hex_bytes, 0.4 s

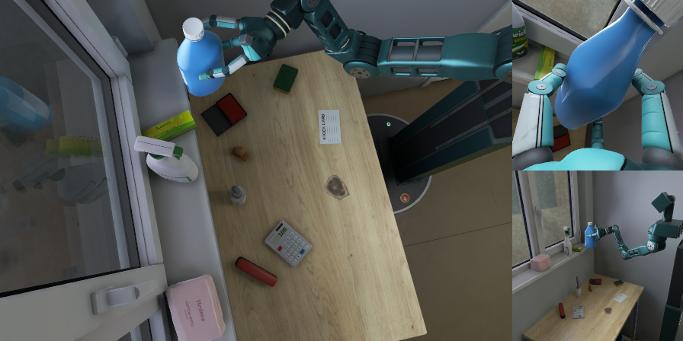R -106 826 425, -94 32 -9, -9 0 100, 102, tips 0 -61 159, 43 25 158, -59 34 157. Camera 1392, 1 98 18, 100 -1 0

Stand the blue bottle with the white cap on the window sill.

82A7F48F97FB8047F068C800800800800800800800800800
